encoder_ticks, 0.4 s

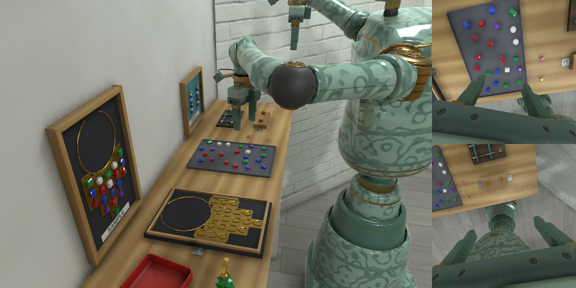R joints 125 31 -79 117 -101 126 -134, 333 -100 301, 0 0 -100, 0 -100 0, 110. L joints 104 42 -94 109 130 -109 77, 456 179 121, -1 0 -100, -41 -91 0, 70. Torso joints 323. Base. Camera 301 1080 558, 23 -84 -49, -97 -25 -4
3476,2406,1150,3376,901,3478,529,110,3236,2530,982,3289,3531,810,2925,70,323,0,0,2048

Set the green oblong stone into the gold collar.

3477,2406,1151,3375,902,3479,528,110,3096,2445,1094,3129,3460,744,2408,9,322,0,0,2048
